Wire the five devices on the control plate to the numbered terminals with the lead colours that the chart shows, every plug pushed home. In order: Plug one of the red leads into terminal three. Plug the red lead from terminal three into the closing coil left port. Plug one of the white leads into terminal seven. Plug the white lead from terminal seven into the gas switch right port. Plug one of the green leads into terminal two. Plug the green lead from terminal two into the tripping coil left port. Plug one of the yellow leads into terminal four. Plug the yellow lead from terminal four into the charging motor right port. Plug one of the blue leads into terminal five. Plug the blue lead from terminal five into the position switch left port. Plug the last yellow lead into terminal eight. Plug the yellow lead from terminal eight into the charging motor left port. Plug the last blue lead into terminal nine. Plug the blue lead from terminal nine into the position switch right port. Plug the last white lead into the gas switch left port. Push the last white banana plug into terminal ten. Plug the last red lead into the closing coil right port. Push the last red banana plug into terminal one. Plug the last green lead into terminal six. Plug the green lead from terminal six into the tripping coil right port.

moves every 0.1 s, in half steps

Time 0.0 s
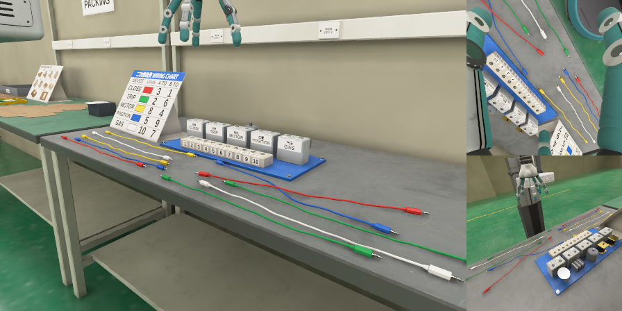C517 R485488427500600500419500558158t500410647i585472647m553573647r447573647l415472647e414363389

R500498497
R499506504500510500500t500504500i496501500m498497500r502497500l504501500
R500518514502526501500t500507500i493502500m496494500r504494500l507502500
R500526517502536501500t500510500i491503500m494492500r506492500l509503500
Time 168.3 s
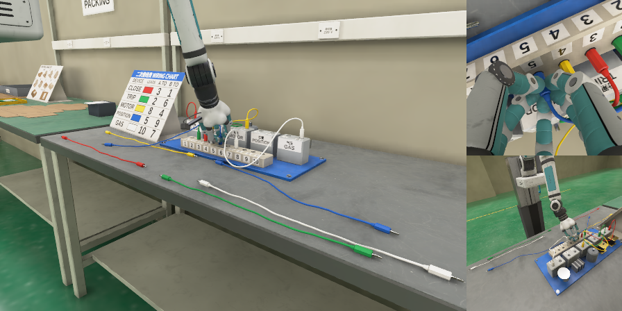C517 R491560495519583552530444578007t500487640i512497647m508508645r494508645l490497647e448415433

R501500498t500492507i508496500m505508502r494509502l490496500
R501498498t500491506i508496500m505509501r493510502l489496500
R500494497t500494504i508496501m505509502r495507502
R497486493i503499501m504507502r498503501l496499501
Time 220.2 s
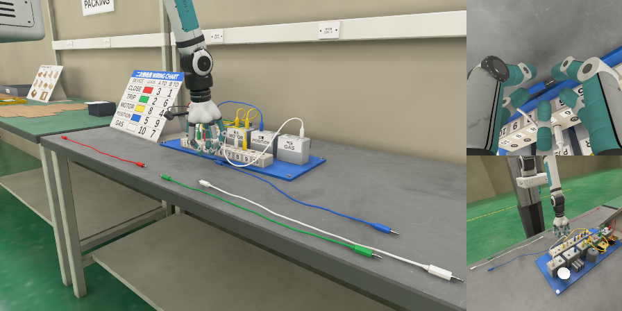C517 R482563472509599512561485578038t500473647i526491646m516522647r484522647l474491647e445409433

hold
hold
R515518503
R527538507
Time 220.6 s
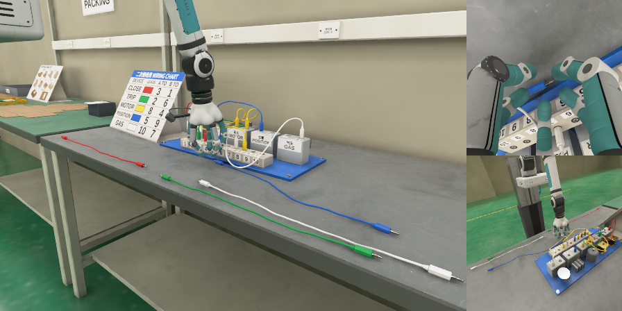C517 R484566473509599512561484578038t500473647i526491646m516522647r484522647l474491646e446411433

R527542507
R519530504
R510518500500500500500
R502510497497500500500
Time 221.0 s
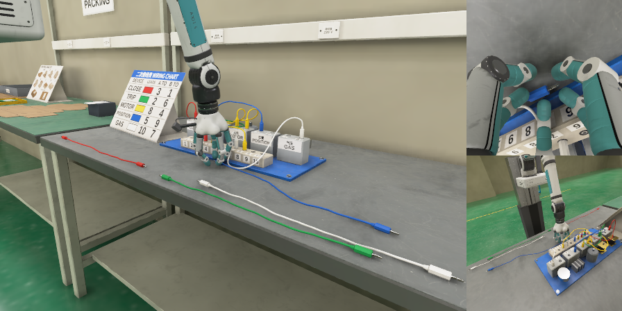C517 R487571474509599512561485578037t500473647i526491646m516521647r485520646l474491646e449418434

R497504493496500502500
R493504490495500507500m501502500r499502500
R489506485491500509500
R483506478487500511500m500501500
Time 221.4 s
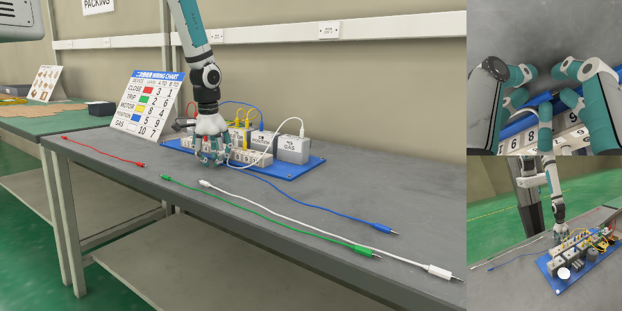C517 R486572472506600508562490578040t500473646i526491646m516523647r485525647l474491646e449419434

R476504468487500511500r498499500
R469506458490500510500m500498500r498496500
R465506456m499496499r499495499
R469500461m499498499r501495499
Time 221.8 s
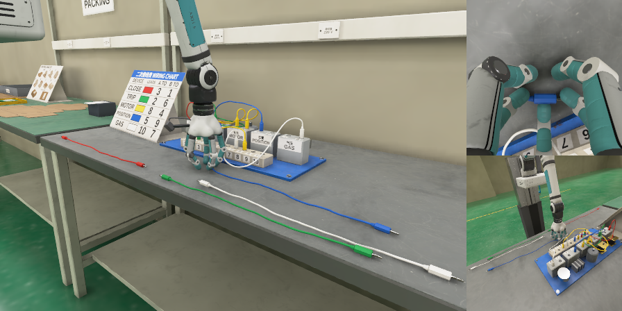C517 R480573465501600503562497579039t500474646i526491646m517522647r482524647l475491646e449418434

R473500466497500500500r501496499
R481500474m499501500r502496499
R489498487t500497501
R498494496l499501501
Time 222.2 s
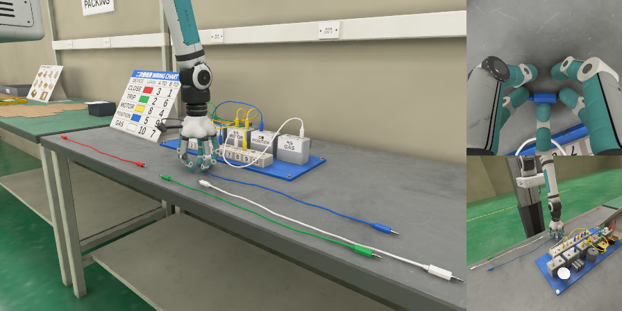C517 R477573460501600501562498579038t500473647i526491646m516521646r483522647l475491646e448415433

R503480502499500502500
R507464505498502503500t500499500r502498499
R506470502498516503500t500501500r502499500l499501500
R504484498499530502500r500501500l500500499
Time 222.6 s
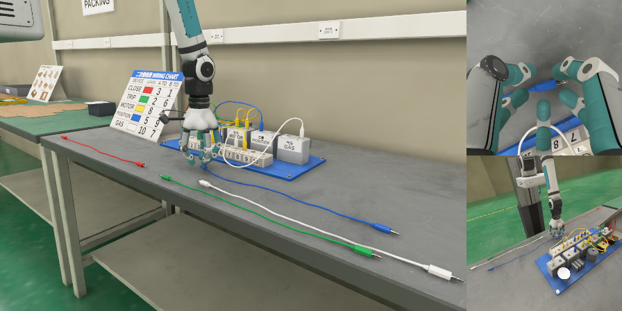C517 R478567461499600500568501573038t500472647i526491646m515522646r485520646l474492647e447412432

R505492496500536503500r500502500
R505492496500538503500
R503492495500538503500
R503492495500538503500
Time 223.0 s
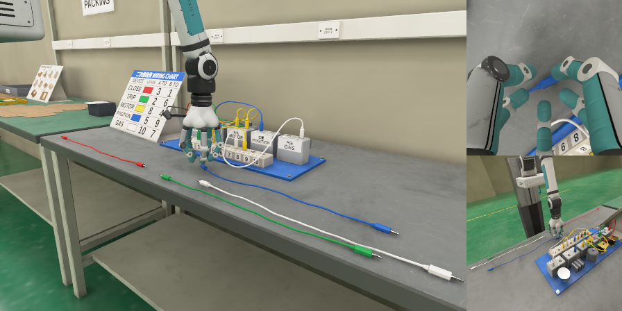C517 R479566461497600501586502552038t500473647i526491646m515522646r484522646l474492646e448411431

R503492495499538502500
R505492496499538502500
R503492495502536501500
R505492493502536501500
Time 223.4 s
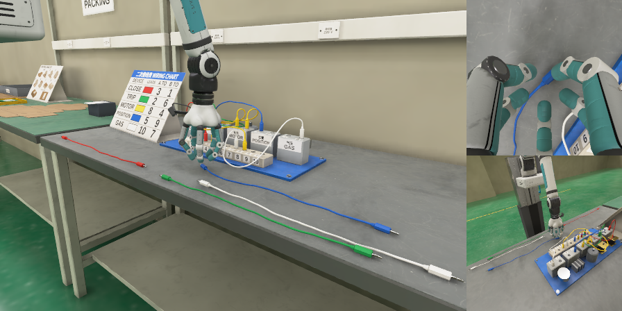C517 R480565460497600501597503526038t500473647i526491646m515522646r484522646l474492646e449410430

R505490493500538503500
R503492495500538503500
R503492495499536502500
R503492495499536502500
